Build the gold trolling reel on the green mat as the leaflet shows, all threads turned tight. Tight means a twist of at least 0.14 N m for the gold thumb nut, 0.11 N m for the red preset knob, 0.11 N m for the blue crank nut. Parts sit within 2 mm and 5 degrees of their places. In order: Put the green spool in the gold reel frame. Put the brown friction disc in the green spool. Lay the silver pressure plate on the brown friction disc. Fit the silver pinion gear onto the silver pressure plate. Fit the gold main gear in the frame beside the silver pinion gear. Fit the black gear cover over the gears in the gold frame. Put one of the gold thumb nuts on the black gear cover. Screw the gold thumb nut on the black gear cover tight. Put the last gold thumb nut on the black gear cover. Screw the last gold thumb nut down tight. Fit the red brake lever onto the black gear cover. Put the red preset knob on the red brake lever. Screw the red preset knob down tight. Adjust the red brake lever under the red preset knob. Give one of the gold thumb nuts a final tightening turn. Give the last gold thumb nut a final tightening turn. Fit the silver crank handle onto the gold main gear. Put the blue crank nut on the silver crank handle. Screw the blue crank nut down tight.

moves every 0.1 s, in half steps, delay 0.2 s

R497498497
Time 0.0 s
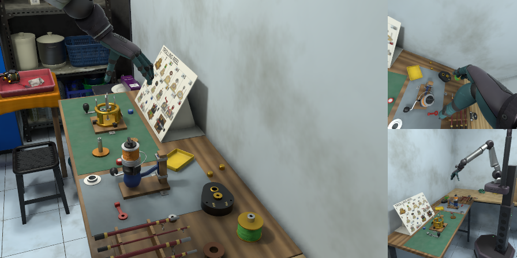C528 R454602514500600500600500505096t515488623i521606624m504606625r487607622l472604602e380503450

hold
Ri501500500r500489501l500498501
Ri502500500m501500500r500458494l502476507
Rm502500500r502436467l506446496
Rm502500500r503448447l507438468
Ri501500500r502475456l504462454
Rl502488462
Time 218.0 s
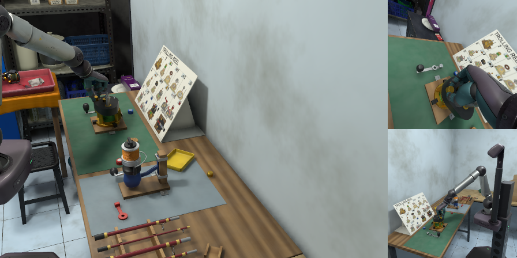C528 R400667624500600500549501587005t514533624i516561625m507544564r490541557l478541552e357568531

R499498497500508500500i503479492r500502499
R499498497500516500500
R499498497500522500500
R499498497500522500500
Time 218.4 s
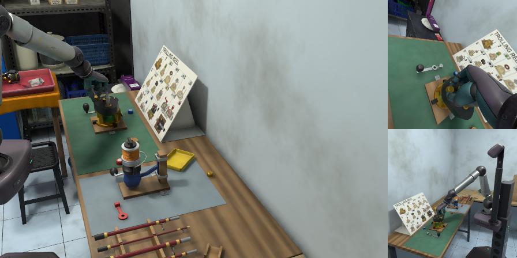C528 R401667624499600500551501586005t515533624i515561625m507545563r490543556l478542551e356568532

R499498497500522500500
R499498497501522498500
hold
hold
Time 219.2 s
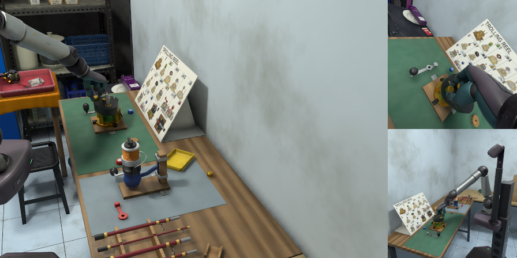C528 R401667624500600500566500575005t516533624i515561625m507545563r490543556l478542551e351568534

R499498497500516500500
R498498499500520500500
R498498499500522500500
R499498497500522500500
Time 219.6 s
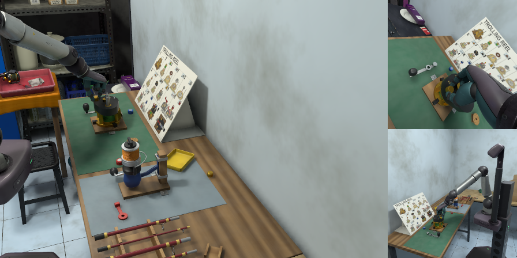C528 R401667624500600500570500571005t516533624i515561625m507545563r490543556l478542551e349568535

R499498497500522500500
hold
R499498497500508500500
hold
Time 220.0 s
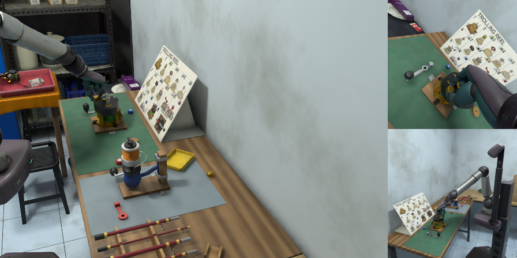C528 R401667624500600500579500561005t516533624i515561625m507545563r490543556l478542551e347568537

hold
hold
R499498497500508500500
R499498497500516500500
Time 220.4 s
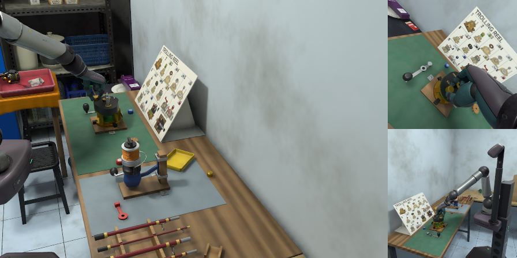C528 R401667624500600500580500560005t516533624i515561625m507545563r490543556l478542551e347568538

R499498497500520500500
R499498497500522500500
R499498497500522500500
R499498497501522498500
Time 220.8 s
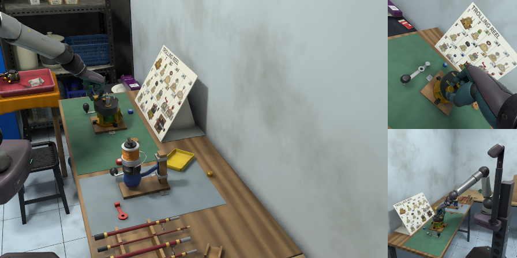C528 R401667624499600500586500551005t516533624i515561625m507545563r490543556l478542551e345569539

hold
R499496497500508500500
Rt502520493
hold
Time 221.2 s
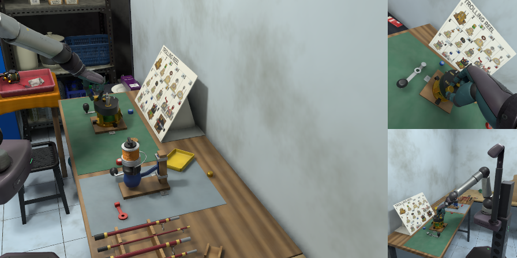C528 R401667624500600500591500542005t516533624i515561625m507545563r490543556l478542551e344569541

hold
Rt501511497i502489497
Rt501500500i500499500
Rt500498500i500502500
Rt500496500i499504500
Rt500493499i500507499m500500502r500499502l500499501
Rt500494500m500499507r500496504l501497503
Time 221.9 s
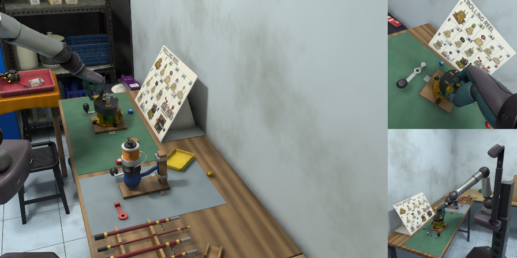C528 R401667624500600500591500542009t516530624i515564626m507545563r490543556l478542551e344569541

Rt499496500m500499505r500499505l501498505
Ri500501500m499500506r500499503
Rm499500506r500501505
Rm500500502l500501503
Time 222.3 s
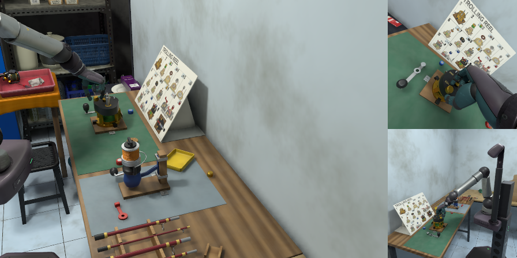C528 R401667624500600500591500542018t515524624i515570625m507544568r490541561l479539555e344569541

Rm500500502
Rm500500502r500500502l500500502
Rl500500501
Rr500499501l500500501
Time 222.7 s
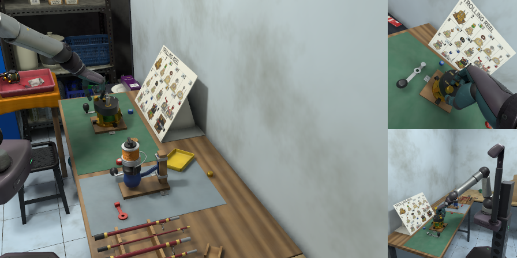C528 R401667624500600500591500542018t515524624i515570625m506543573r490541565l478540558e344569541

Rr500499501l501500501
hold
R499502497
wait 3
R501498498500480500500
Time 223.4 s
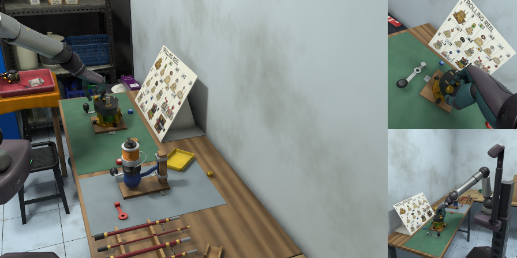C528 R401667624500600500591500542018t515524624i515570625m506543574r490540566l479540559e344569541

R501498498500460500500
R501498498500444500500
R499500497500442500500
R498500499500442500500
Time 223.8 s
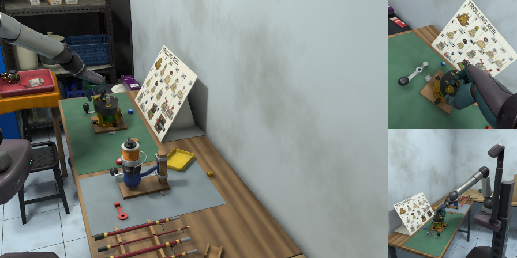C528 R401667624500600500584501555018t515524624i515570625m506543574r490540566l479540559e347568538

R498500499500442500500
R498500499500440500500
R499500497500440500500
R499500497500440500500
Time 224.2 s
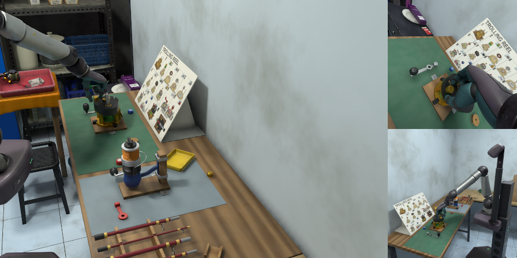C528 R400667624500600499559501581018t515524624i515570625m506543574r490540566l479540559e355568533

R499500497502444501500i500499500
R499498497502460501500i500499501
hold
hold
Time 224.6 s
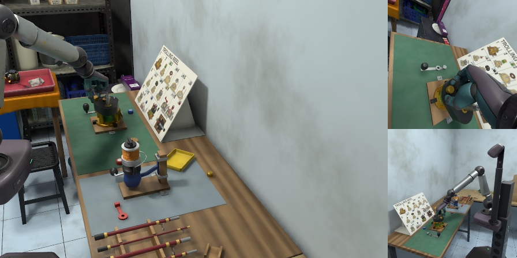C528 R400667624500600500528500596017t515524624i515570625m506543574r490540566l479540559e366569527

R498500499
hold
hold
R499500497i499500499
hold
